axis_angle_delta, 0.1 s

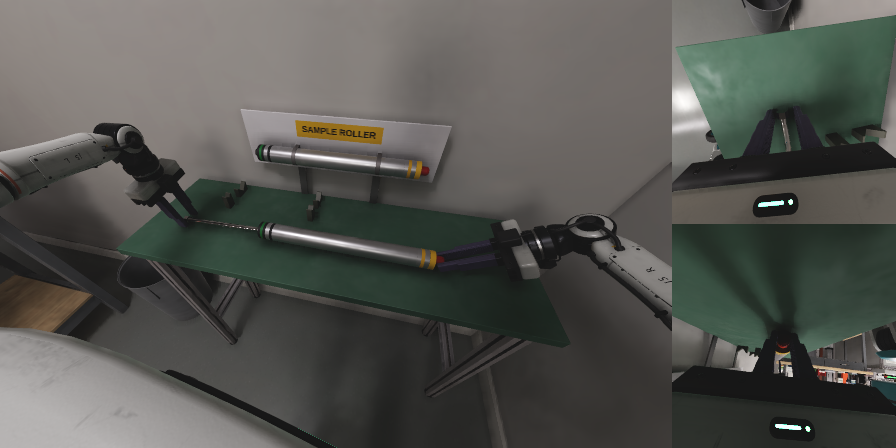R 548 -111 26, -9 81 -58, -99 -11 0, 23. L 466 618 21, 14 2 -99, 98 11 14, 36. Base. Camera 147 27 479, 67 24 -70, 34 -94 0

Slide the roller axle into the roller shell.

right position: 0.0 0.0 0.0; rotation: -0.48 -0.80 0.36 0.1; gripper: 1.2
left position: 0.0 0.0 0.0; rotation: -0.64 0.30 -0.71 0.1; gripper: 0.0
base: 0.0 0.0 0.0
